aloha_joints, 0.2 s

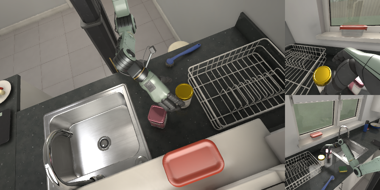R joints 92 22 95 36 -81 8, 232 -607 159, 60 9 -80, 16 -99 0, 110, tips 20 -8 149, 27 121 150, 5 121 150, -16 122 145. Torso joints 768. Camera 149 -901 813, -8 43 -90, 97 -16 -17
[1.608, 0.387, 1.653, 0.637, -1.415, 0.139, 0.95, 0.020, -0.008, 0.149, 0.027, 0.121, 0.150, 0.005, 0.121, 0.150, -0.016, 0.122, 0.145, 0.768]

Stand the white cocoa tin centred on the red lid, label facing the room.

[1.595, 0.376, 1.645, 0.631, -1.393, 0.136, 0.95, 0.020, -0.008, 0.149, 0.027, 0.120, 0.150, 0.005, 0.121, 0.150, -0.016, 0.122, 0.145, 0.768]
